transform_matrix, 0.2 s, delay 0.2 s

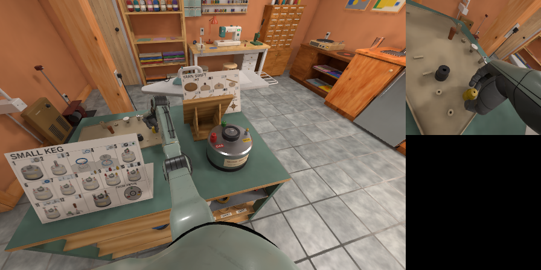R 611 562 36, 0 0 -100, 36 93 0, 39, tips 20 27 149, 31 85 150, 8 85 150, -13 48 79. Base. Head 21 45. Camera 106 30 638, 66 25 -71, 36 -93 0
matrix: -0.933 0.360 0.002 0.611 0.360 0.933 -0.002 0.562 -0.002 -0.001 -1.000 0.036; gripper: 0.039; thumb: 0.020 0.027 0.149; index: 0.031 0.085 0.150; middle: 0.008 0.085 0.150; ring: -0.013 0.048 0.079
base: 0.000 0.000 0.000
head: 0.368 0.787

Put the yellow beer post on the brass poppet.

matrix: -0.933 0.360 0.003 0.611 0.360 0.933 -0.001 0.562 -0.003 0.000 -1.000 0.030; index: 0.031 0.085 0.151
